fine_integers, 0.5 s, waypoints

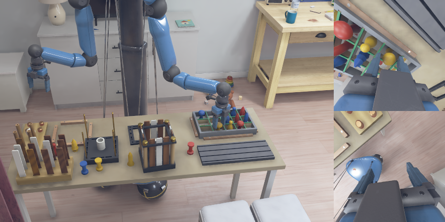R 312 -410 162, 8 -7 -99, 0 -100 7, 94. L 222 617 67, 0 0 -100, 76 -65 0, 48. Base. Camera 1713 734 1226, -78 -21 -59, -28 96 1
31165,-40995,16160,30717,6,1259,9400,22228,61707,6739,28470,13211,8,4830,0,0,0

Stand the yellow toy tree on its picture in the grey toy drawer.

31162,-40995,16155,30721,6,1259,9400,25433,55390,13243,28425,13337,27,4830,4,-45,-5
